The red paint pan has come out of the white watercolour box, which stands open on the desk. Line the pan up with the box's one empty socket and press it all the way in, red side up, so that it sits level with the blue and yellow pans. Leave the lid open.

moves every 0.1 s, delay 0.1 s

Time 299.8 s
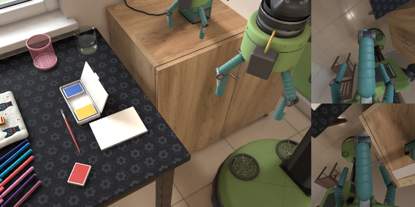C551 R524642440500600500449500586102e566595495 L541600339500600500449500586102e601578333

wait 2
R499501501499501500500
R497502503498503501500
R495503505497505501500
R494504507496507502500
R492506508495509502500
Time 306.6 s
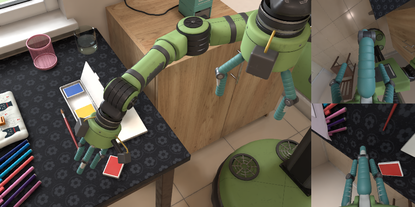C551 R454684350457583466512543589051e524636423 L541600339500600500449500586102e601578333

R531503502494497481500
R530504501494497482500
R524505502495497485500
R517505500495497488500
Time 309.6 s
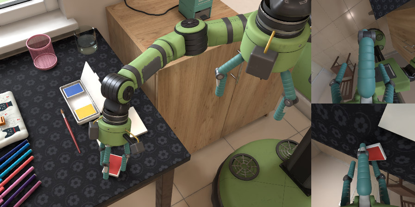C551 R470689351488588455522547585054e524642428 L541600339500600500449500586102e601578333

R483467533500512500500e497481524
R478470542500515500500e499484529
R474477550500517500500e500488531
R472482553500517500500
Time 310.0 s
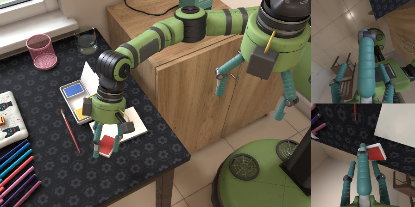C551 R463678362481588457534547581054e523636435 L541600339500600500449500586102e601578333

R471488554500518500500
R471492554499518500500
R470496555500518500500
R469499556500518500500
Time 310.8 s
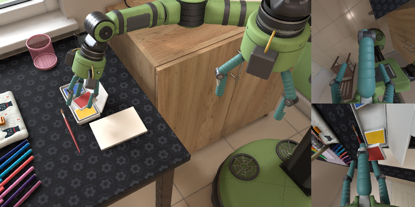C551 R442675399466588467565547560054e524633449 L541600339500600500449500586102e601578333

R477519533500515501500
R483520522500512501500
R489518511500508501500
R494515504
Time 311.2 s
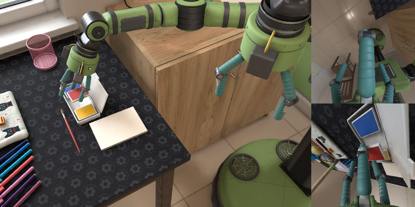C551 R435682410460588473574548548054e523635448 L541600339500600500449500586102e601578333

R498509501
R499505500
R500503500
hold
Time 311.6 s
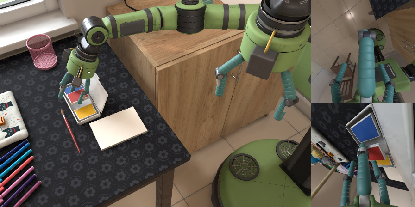C551 R433685411459588475575548546054e523637447 L541600339500600500449500586102e601578333

hold
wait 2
R501503499501500499500
R501506498
R501509498
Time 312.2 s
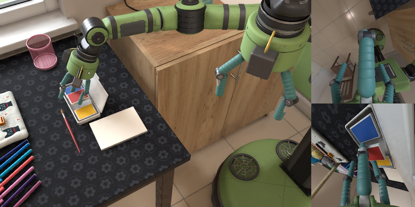C551 R434686410460588475575548546054e523637446 L541600339500600500449500586102e601578333

R500510499
R500508500
R500505500500500500508
hold
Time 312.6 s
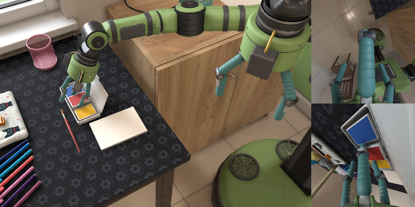C551 R434689410460588475575547547054e523638445 L541600339500600500449500586102e601578333

hold
hold
hold
R500498500e498494500
R500495500e498493500
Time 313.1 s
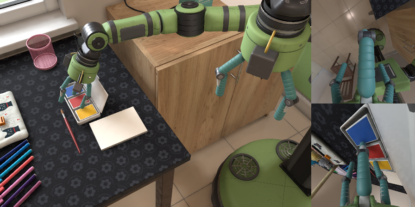C551 R434689410460588475575547547062e523639445 L541600339500600500449500586102e601578333

R499494500
R500495500500500500500
hold
hold
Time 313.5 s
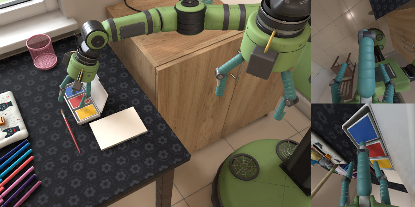C551 R434688410460588475575547547062e523637445 L541600339500600500449500586102e601578333

hold
R498499500500500500460
R497499499499501501460
R496502499499501501460
R497506499499501501468
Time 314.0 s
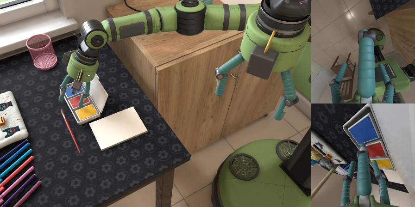C551 R433687410460588475575547546046e523637445 L541600339500600500449500586102e601578333

R498509499
R499509499
R500509500
R500509500
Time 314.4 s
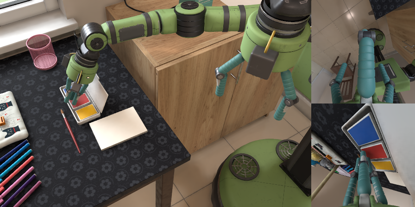C551 R433690410459588475575548545014e523638443 L541600339500600500449500586102e601578333

R500509500
R500511500
hold
R500511501
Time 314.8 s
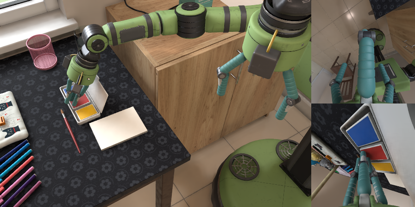C551 R433690410458587475575549545014e523639443 L542600339500600500449500586102e601578333

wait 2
R500505501
R500497501
R502485502
R504471503
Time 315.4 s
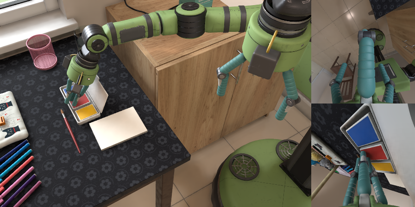C551 R433690409458587475575549545014e523639444 L541600339500600500449500586102e601578333

R509454505
R514446507500500500540
R515445509500500500540
R514450509500500499540
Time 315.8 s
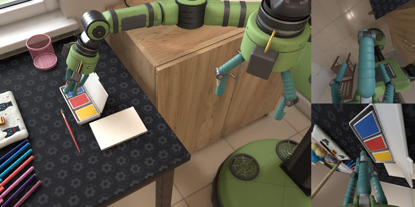C551 R435677411459588475575548545014e524633450 L541600339500600500449500586102e601578333

R511461507500500499540
R509472504500500499540
R505485502500500500540
R502494501500500500522
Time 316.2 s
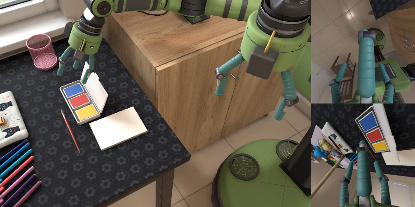C551 R439663414459588475575548545080e525628455 L541600339500600500449500586102e601578333

hold
R500500500
hold
hold
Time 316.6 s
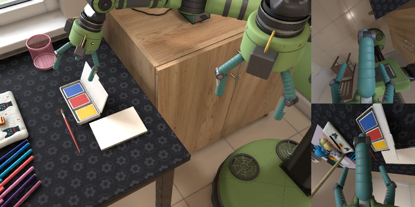C551 R440661414459588475575548545101e525627456 L541600339500600500449500586102e601578333

hold
hold
hold
hold
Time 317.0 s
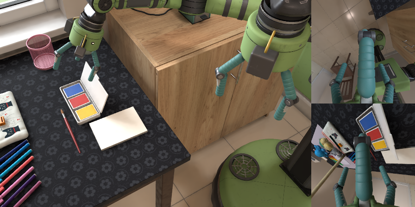C551 R440661414459588475575548545101e525627456 L541600339500600500449500586102e601578333

hold
hold
hold
hold
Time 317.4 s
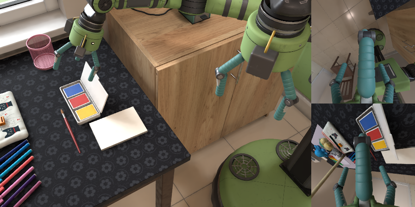C551 R440661414459588475575548545101e525627456 L541600339500600500449500586102e601578333

done
